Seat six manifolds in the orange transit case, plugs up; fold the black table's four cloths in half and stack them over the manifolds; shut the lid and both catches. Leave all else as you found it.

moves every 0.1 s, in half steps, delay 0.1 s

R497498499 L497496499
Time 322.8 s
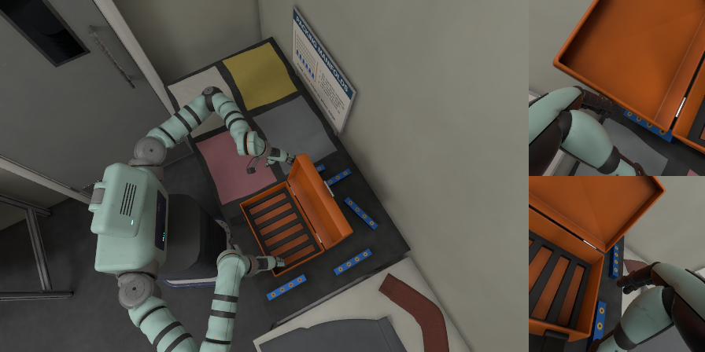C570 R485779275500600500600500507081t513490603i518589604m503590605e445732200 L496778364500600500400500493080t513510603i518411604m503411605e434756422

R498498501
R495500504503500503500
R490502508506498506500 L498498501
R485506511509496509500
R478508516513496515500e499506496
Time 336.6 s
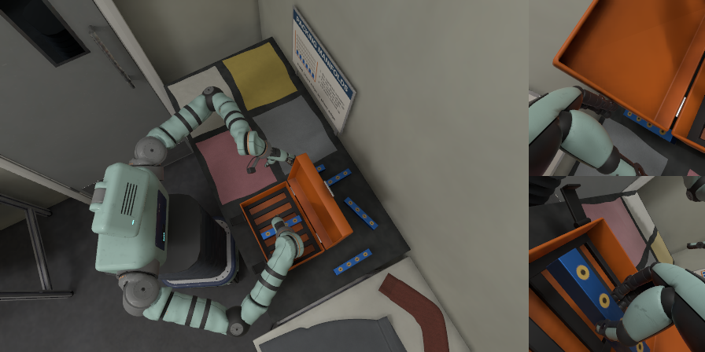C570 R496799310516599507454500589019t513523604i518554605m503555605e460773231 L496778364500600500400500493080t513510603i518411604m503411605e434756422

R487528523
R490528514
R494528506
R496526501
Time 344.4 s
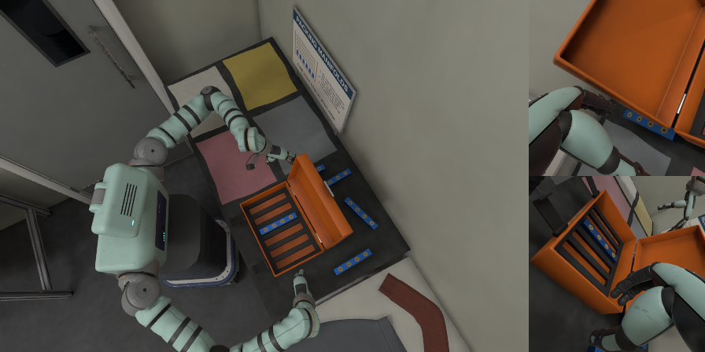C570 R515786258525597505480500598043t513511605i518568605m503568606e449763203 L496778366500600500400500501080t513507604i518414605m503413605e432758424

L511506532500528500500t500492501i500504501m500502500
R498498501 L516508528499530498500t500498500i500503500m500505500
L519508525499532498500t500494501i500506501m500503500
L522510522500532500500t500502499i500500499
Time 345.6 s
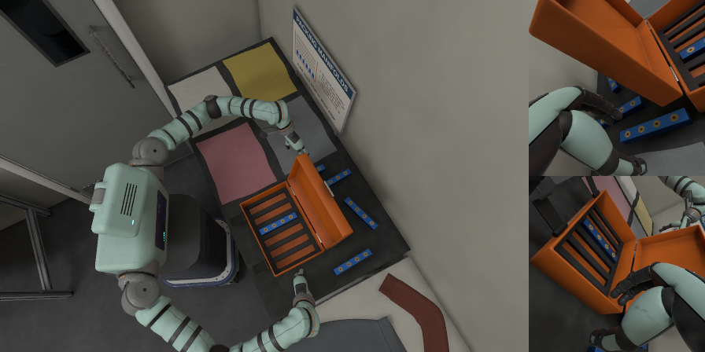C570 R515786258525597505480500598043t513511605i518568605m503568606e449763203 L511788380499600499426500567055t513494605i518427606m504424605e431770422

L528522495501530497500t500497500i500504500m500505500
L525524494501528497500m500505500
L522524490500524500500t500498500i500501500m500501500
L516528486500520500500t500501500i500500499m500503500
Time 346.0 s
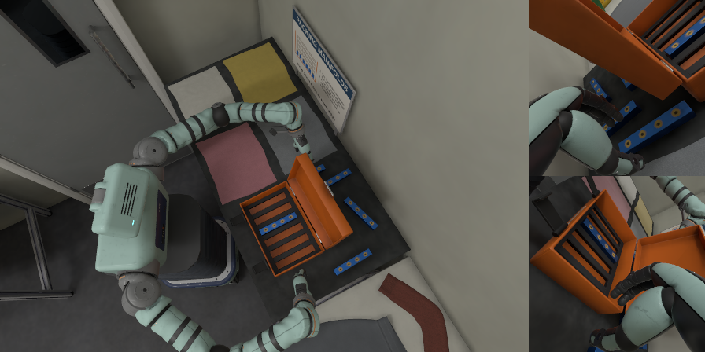C570 R515786258525597505480500598043t513511605i518568605m503568606e449763203 L518794379500600500443500582047t513490605i518431606m504429605e438771414

L514528478501514497500i500501500
L511530475501510497500m500503500
L509530476500508500500t499500500
L509530476500506500500
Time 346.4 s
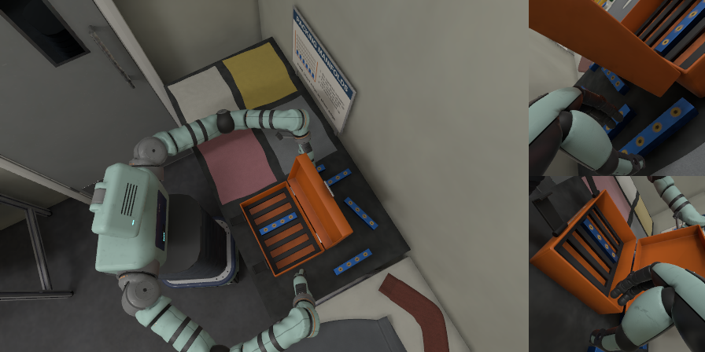C570 R515786258525597505480500598043t513511605i518568605m503568606e449763203 L522801374500600499452500588046t513490605i518432606m504431605e442773408

L506530475502506499500
L504528480502506499500m500501500
L503528484499504498500
L501524489
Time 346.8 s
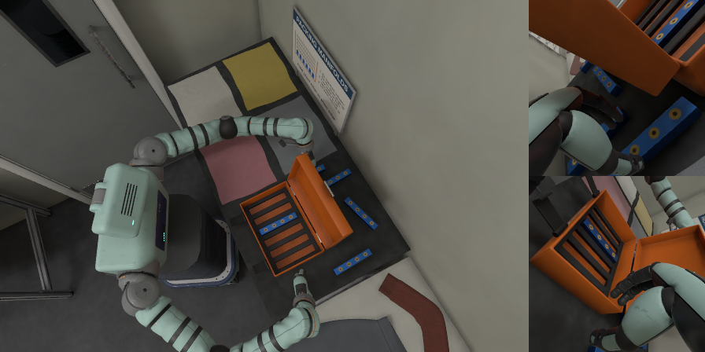C570 R515786258525597505480500598043t513511605i518568605m503568606e449763203 L523809369500600500456500590045t512489605i518432606m504432605e445776402

L498520494
L497514497
L496508499
hold
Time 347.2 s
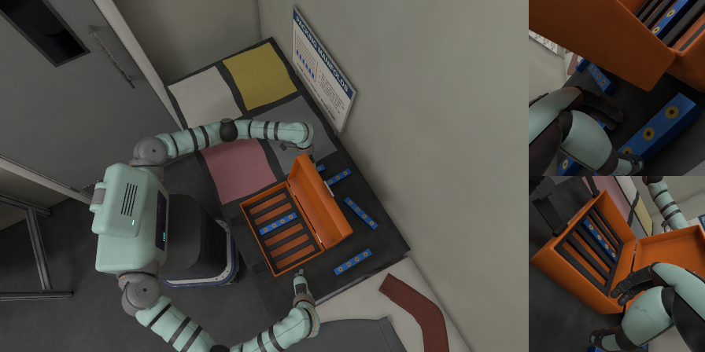C570 R515786258525597505480500598043t513511605i518568605m503568606e449763203 L524813368500600500457500590045t512489605i518432606m504432605e445778401

hold
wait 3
L496494499
L494492500
hold
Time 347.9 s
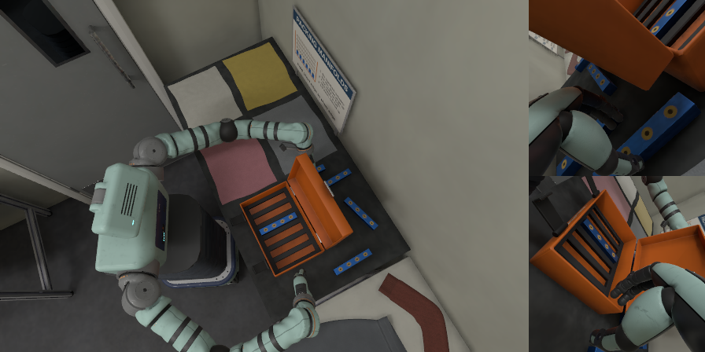C570 R515786258525597505480500598043t513511605i518568605m503568606e449763203 L524813368500600500457500590045t512489605i518432606m504432605e444779401

hold
L498500501
L498504501
L496510501
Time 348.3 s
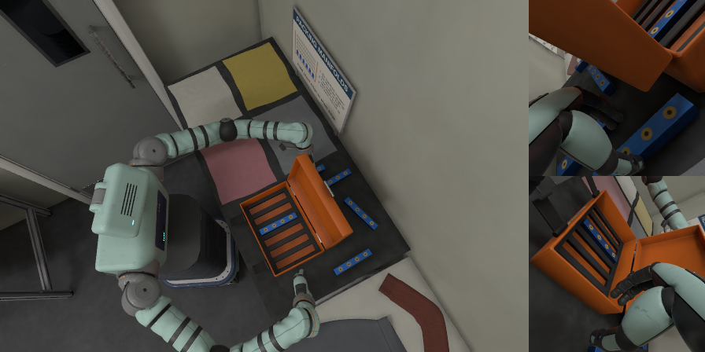C570 R515786258525597505480500598043t513511605i518568605m503568606e449763203 L523813368500600500457500590045t512489605i518432606m504432605e444779401

L497514503t501500500
L497516503t501495500i500503500m500502500
L496516501t500498500i500502500m500501500
L496516501502502499500t500495499i500504499m500502499
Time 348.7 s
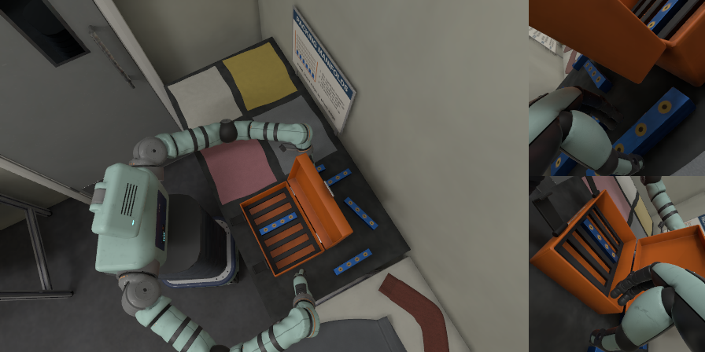C570 R515786258525597505480500598043t513511605i518568605m503568606e449763203 L523817368500600500457500590043t513489605i518432606m504433605e444780401

L496514501t500501500i500500499m500501500
L498508501500500500500i500499500
L498502501
Lt500501500
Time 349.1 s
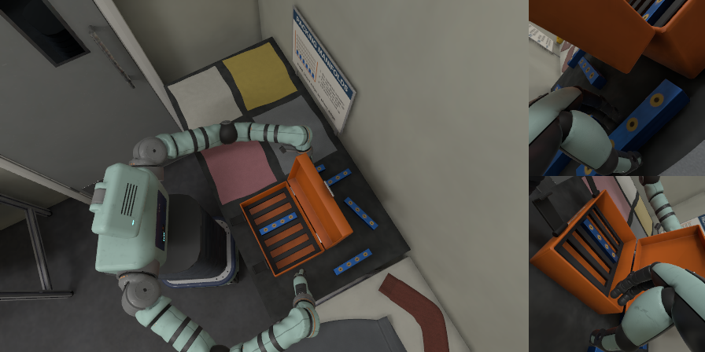C570 R515786258525597505480500598043t513511605i518568605m503568606e449763203 L523820368500600500457500590040t513487605i518434605m504434605e444781400

hold
Lt500494500i500506500m500506500
Lt500489500i500511500m500511500
Lt500488500i500512500m500512500
Lt500496499i500503499m500501499
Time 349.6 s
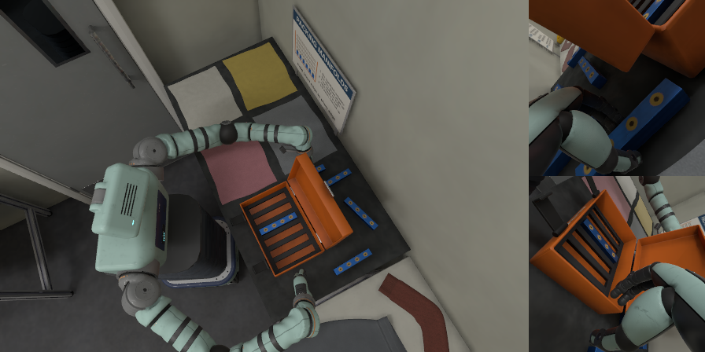C570 R515786258525597505480500598043t513511605i518568605m503568606e449763203 L523821368500600500457500590031t513483605i518439605m504439605e444781400

Lt501490497i500506498m500502498
Lt502480493i500512496m500505497
Lt503474490i499516495m500508497
Lm500508497
Lt503475490i499518494m500510497
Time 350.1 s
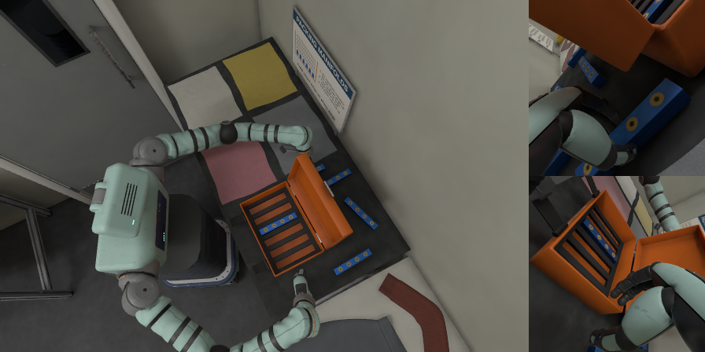C570 R515786258525597505480500598043t513511605i518568605m503568606e449763203 L523821369500600500457500590020t513476604i518444605m504443604e444781400

L497496499m500511497
hold
hold
hold
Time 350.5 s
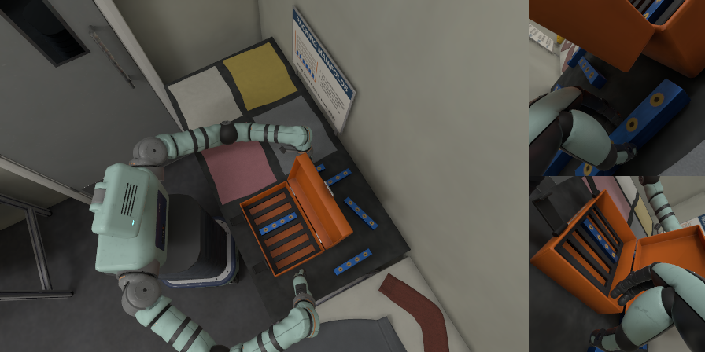C570 R515786258525597505480500598043t513511605i518568605m503568606e449763203 L523821368500600500457500590019t513476604i517444605m503444605e444781400

L496494501
L496490501
L497486503
L496480506
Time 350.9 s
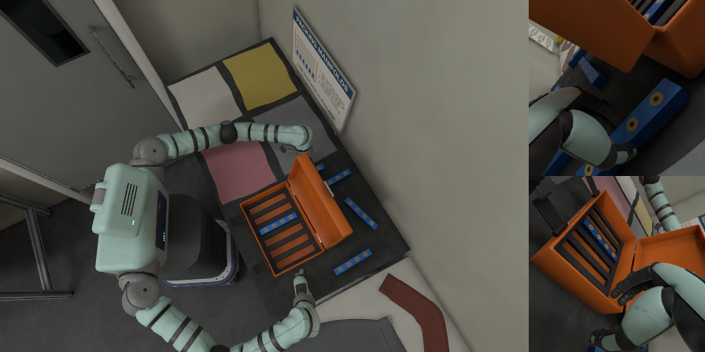C570 R515786258525597505480500598043t513511605i518568605m503568606e449763203 L523820369500600500457500590019t513476604i517444605m503444605e443781400

L491478511
L487476517t502474489
L479476526
L473478532
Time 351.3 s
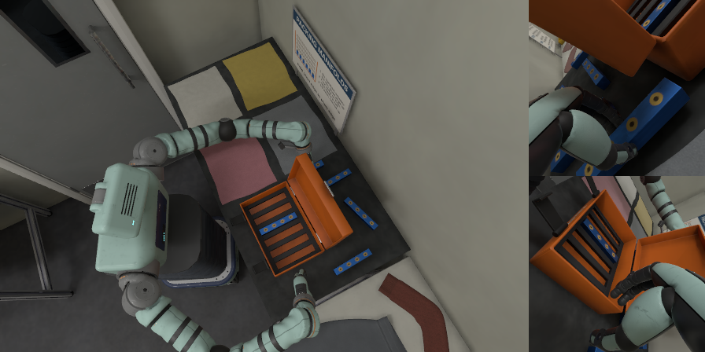C570 R515786258525597505480500598043t513511605i518568605m503568606e449763203 L522816371500600500457500590019t513476604i517444605m503444605e442780402

L467480528
L461478522
L453474510501498502500
L444470498
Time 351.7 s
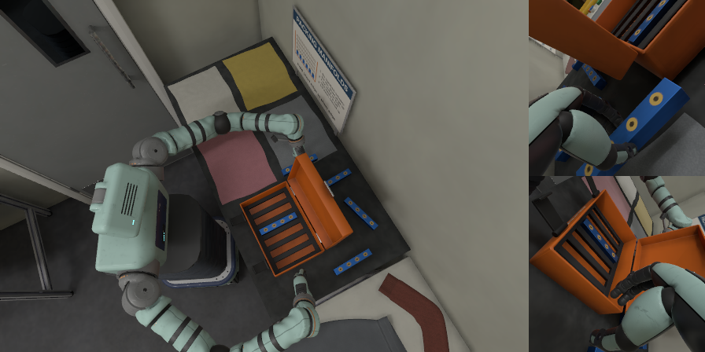C570 R515786258525597505480500598043t513511605i518568605m503568606e449763203 L514812377500600500457500590019t513476604i517444605m503444605e437781410

L439468487
L437466481498498501500
L438466479
L437468477e472498522
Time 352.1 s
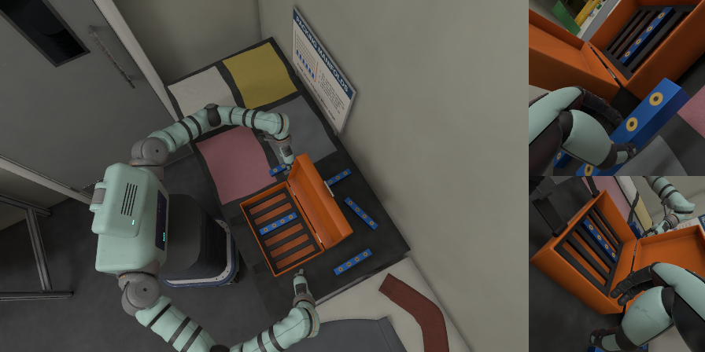C570 R515786258525597505480500598043t513511605i518568605m503568606e449763203 L501806374501600501455500589019t513476604i517444605m503444605e428781420

L438470472
L441472467
L444478460
L449480454500498500500
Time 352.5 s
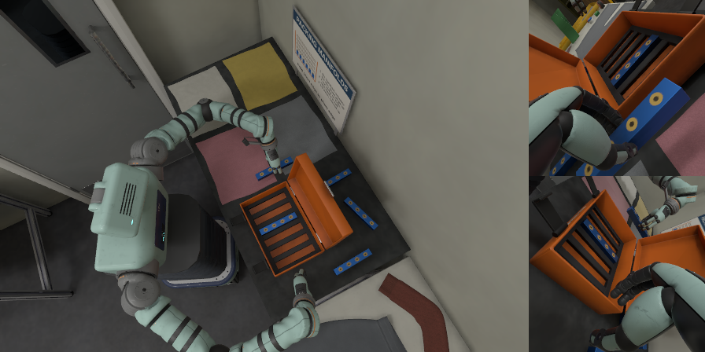C570 R515786258525597505480500598043t513511605i518568605m503568606e449763203 L488800368501600500455500589019t513476604i517444605m503444605e422780425

L451482449t501474490m501510496
L455482448
L466484444
L482488439e532508475
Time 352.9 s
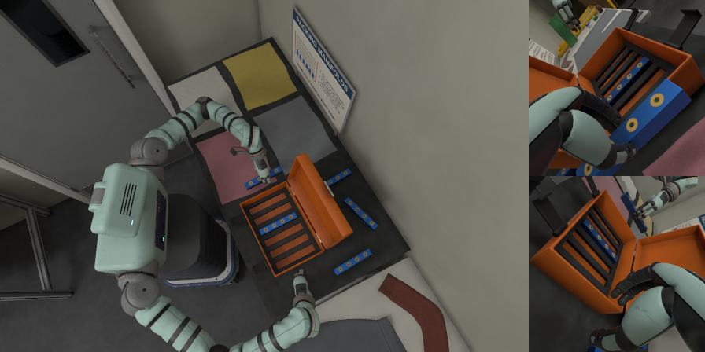C570 R515786258525597505480500598043t513511605i518568605m503568606e449763203 L479797357501600501454500589019t512476604i518445605m504444605e421778426

L499492435
L515494432
L525494429t502475490i499516495
L528496427
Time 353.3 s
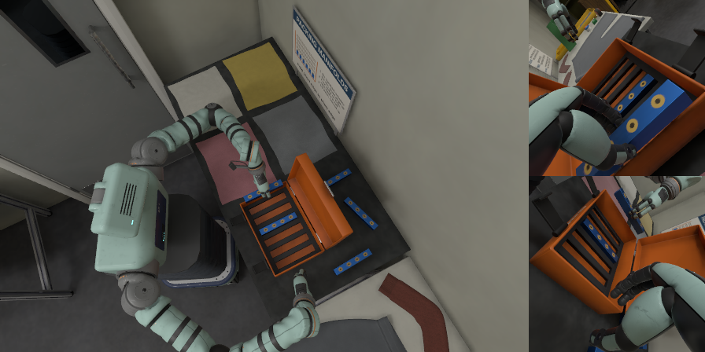C570 R515786258525597505480500598043t513511605i518568605m503568606e449763203 L480796342500600501454499589019t512476604i518445605m504444605e429779419

L529498429
L532498430e544510435
L532500432t503476491i500515495
L534502432t503477491i500514495m500509496
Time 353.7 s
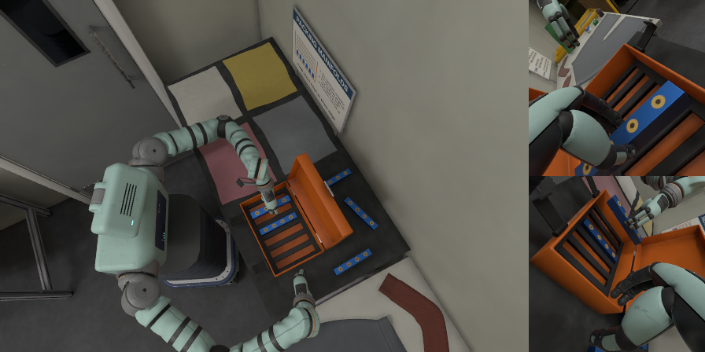C570 R515786258525597505480500598043t513511605i518568605m503568606e449763203 L487797326500600501455499589019t512476604i517445605m504444605e440780406

L534502432
L534502432t502478492
L532504432t502477492
L531506435
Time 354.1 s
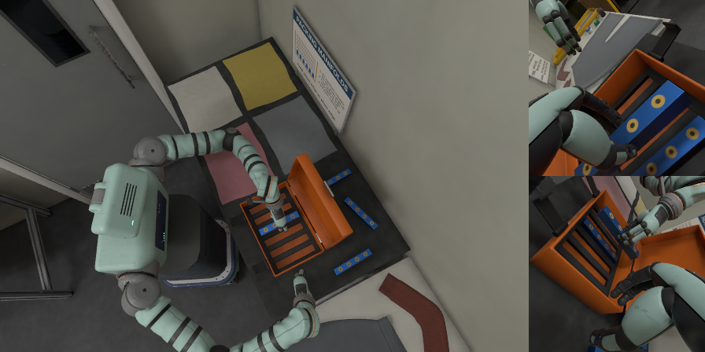C570 R515786258525597505480500598043t513511605i518568605m503568606e449763203 L495799311500600501455499589019t512477604i517445605m503444605e448779391

L529510442
L526516451497500499500t503476491
L520524464
L513530475499500498500
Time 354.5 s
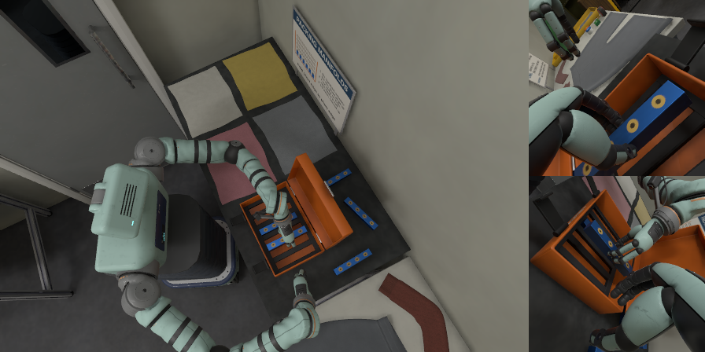C570 R515786258525597505480500598043t513511605i518568605m503568606e449763203 L502803298499600501455499589019t512477604i517445605m503444605e452779378

L508530485t503475490i500515494m501510496
L504528494
L499524498
L498520501t503474489i500516494
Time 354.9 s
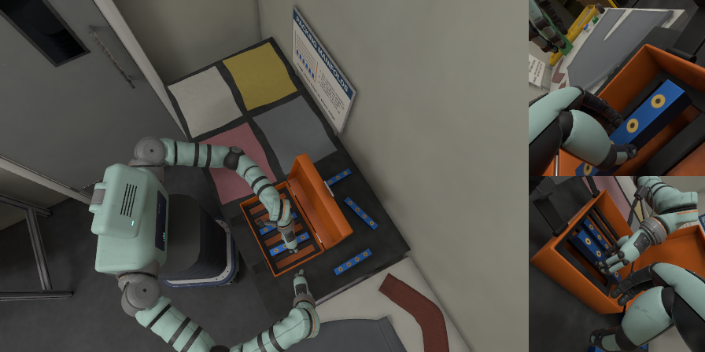C570 R515786258525597505480500598043t513511605i518568605m503568606e449763203 L504810295500600501455499589019t512477604i517445605m504444605e451781373

L497512503
L497506503
hold
hold
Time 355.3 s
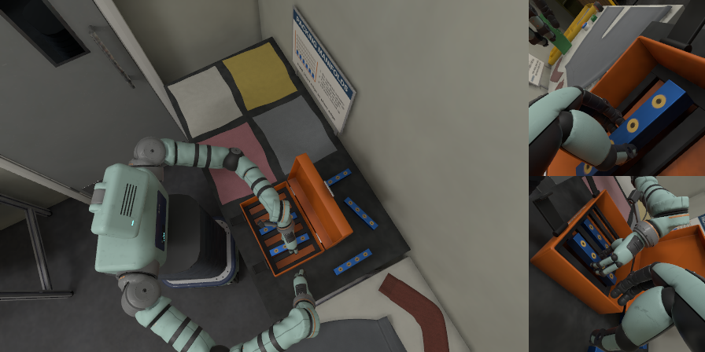C570 R515786258525597505480500598043t513511605i518568605m503568606e449763203 L504813295500600501455499589019t512477604i519445605m504444605e450784372

hold
L499496503
hold
L497498503500498500500
L497498503500496500500
L499498503498496501500
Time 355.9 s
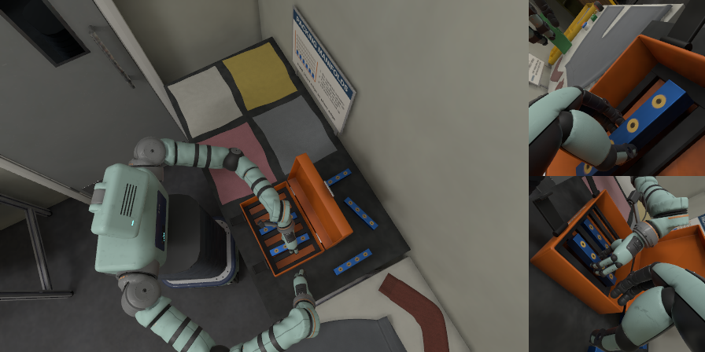C570 R515786258525597505480500598043t513511605i518568605m503568606e449763203 L504814295500600501454499589019t512477604i519445605m504444605e450784372

L499500503498496501500
L497502503t504474489m499511495
L496504501500498500500
L496504501
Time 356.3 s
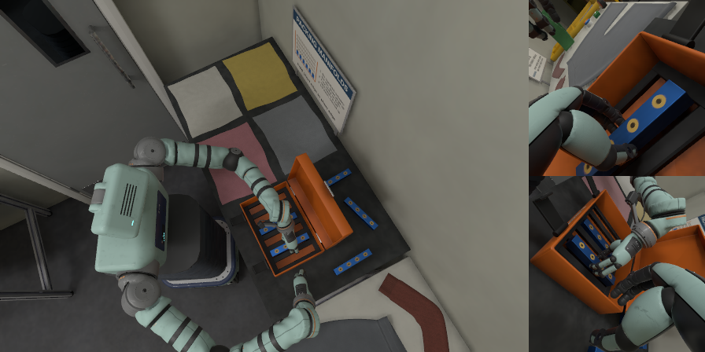C570 R515786258525597505480500598043t513511605i518568605m503568606e449763203 L504815295500600500452500588019t512477604i519445605m504444605e450785373

L497504503
L497504503
L499506503
L499508503
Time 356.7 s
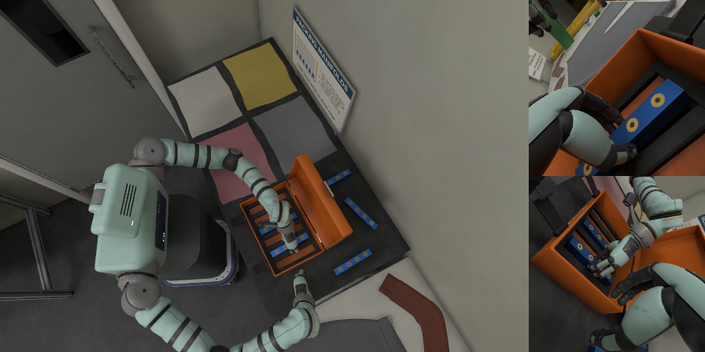C570 R515786258525597505480500598043t513511605i518568605m503568606e449763203 L504816295500600500451500587019t513477604i519445605m503445604e449785373

hold
hold
hold
L496492501
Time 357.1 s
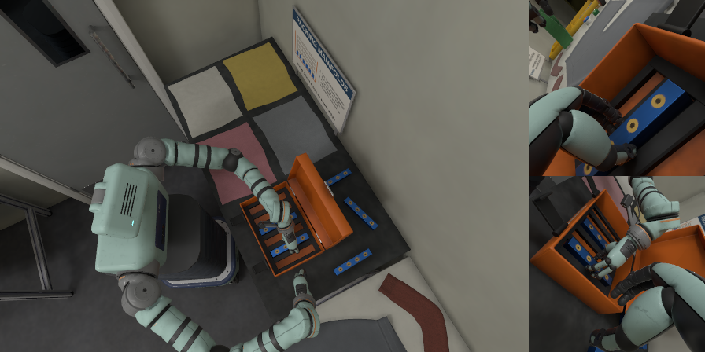C570 R515786258525597505480500598043t513511605i518568605m503568606e449763203 L504818295499600500451500587019t512477604i519445605m503445604e449786372

L496490501
L498488501
L499484503
L497478503e503498495
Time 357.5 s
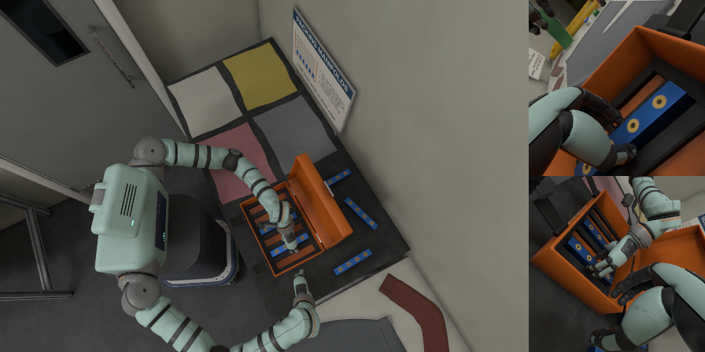C570 R515786258525597505480500598043t513511605i518568605m503568606e449763203 L504817295500600500452500587019t512477604i519445605m503445604e449786372

L496474501
L496472501
L496470506
L492472513502500499500
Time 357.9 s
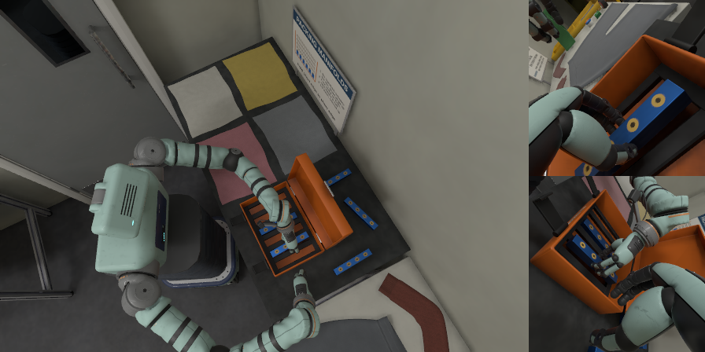C570 R515786258525597505480500598043t513511605i518568605m503568606e449763203 L504812295500600500451500587019t513477604i519445605m503445604e450784372

L488474521504500501500
L482478529508500504500
L477484539510500505500
L474492549513500506500
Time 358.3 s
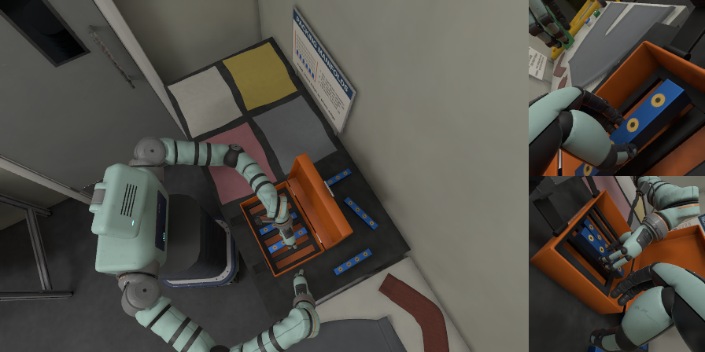C570 R515786258525597505480500598043t513511605i518568605m503568606e449763203 L502808299499600503451496587019t513477604i519445605m503445604e451782376

L470496556513500506500
L468496557513502506500
L468496557513502508500
L470496556515500508500
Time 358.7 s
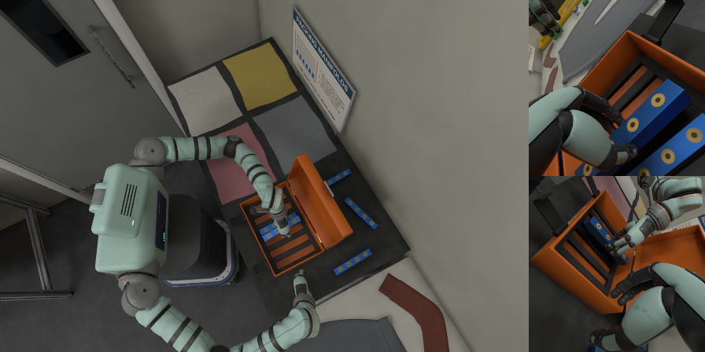C570 R515786258525597505480500598043t513511605i518568605m503568606e449763203 L496807310495599512452487587019t513477604i519445605m503445604e450780385

L470496554515500508500
L471498552511500507500
L472498549508500506500
L475500544506500504500
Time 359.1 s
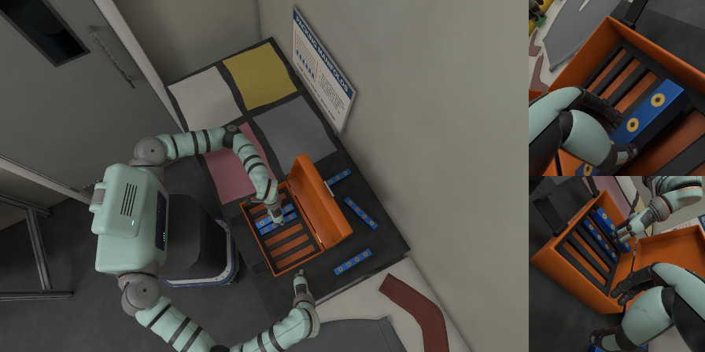C570 R515786258525597505480500598043t513511605i518568605m503568606e449763203 L489807323491597522453476585019t513477604i519445605m503445604e448777394

L479502539505502503500
L482502534
L483504531e482512523
L487508523
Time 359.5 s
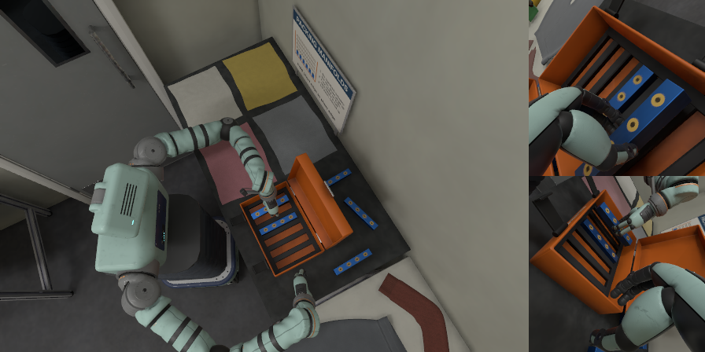C570 R515786258525597505480500598043t513511605i518568605m503568606e449763203 L485808331489596525454473585019t513477604i519445605m503445604e444776402

L489510516
L493510511
L496508506
L497506503
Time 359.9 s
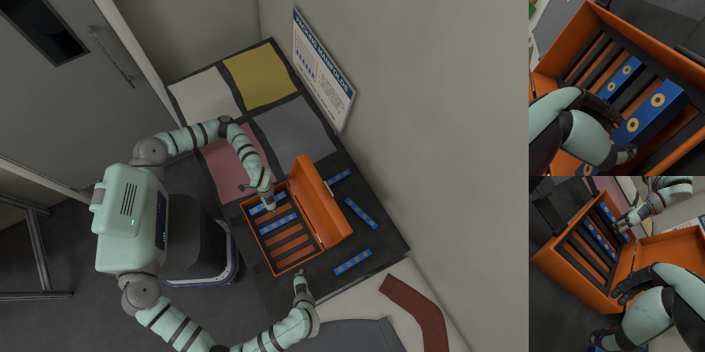C570 R515786258525597505480500598043t513511605i518568605m503568606e449763203 L483811335489596525454473585019t513477604i519445605m503445604e441779405

hold
L498498501
hold
hold
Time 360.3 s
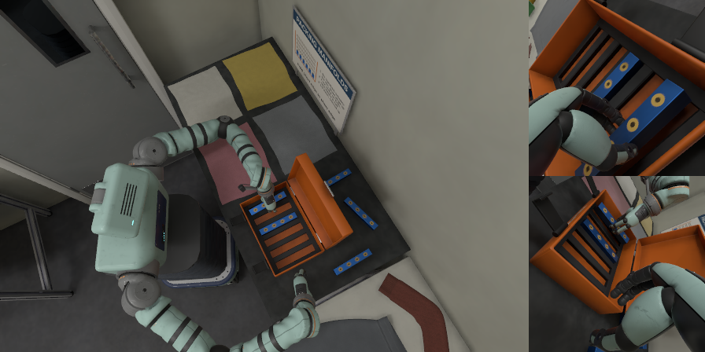C570 R515786258525597505480500598043t513511605i518568605m503568606e449763203 L483813336489596525454472585019t513477604i519445605m503445604e441780405

hold
L496496501
L496498501498500501500
L499500503499502503500
L499502503499502504500
L499504503497502503500
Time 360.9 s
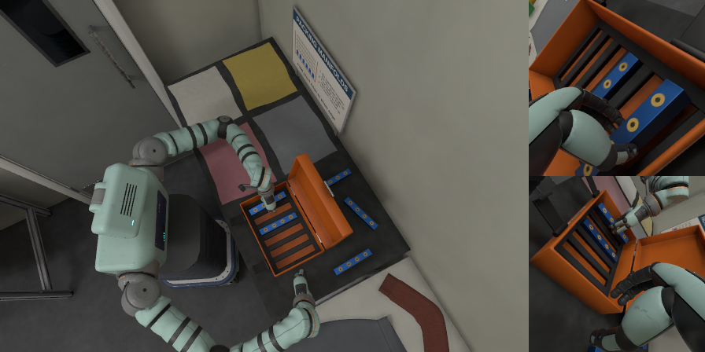C570 R515786258525597505480500598043t513511605i518568605m503568606e449763203 L483813336488596525455473585019t513477604i519445605m503445604e441780405

L499504503497502503500
L496504501
L496506501500502500500
L498506501
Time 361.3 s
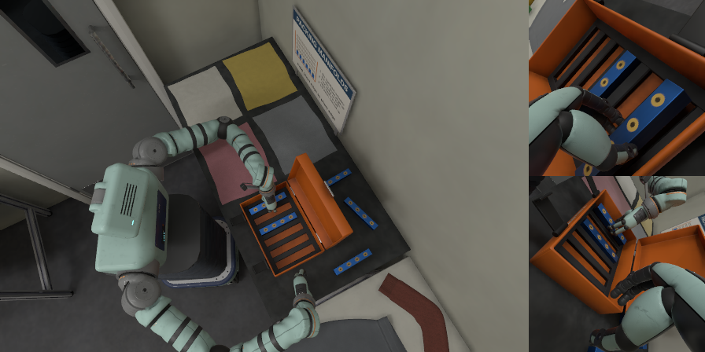C570 R515786258525597505480500598043t513511605i518568605m503568606e449763203 L483815336486596523457473586019t513477604i519445605m503445604e440782405

L498504501
L498502501
L497500499
hold
